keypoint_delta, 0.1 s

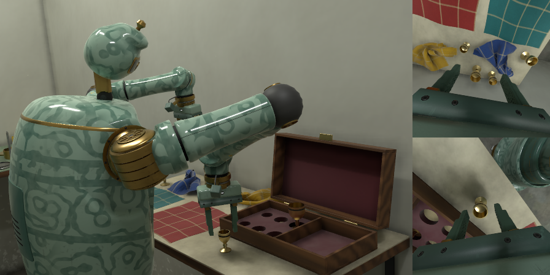R 1 522 1259, 2 100 0, -99 2 -15, 53. L -83 373 1751, 7 100 5, -62 0 79, 84. Base. Camera 586, -2 21 98, 100 8 0

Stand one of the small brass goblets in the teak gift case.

R500518500499501500499501500 L500500500 B500500500
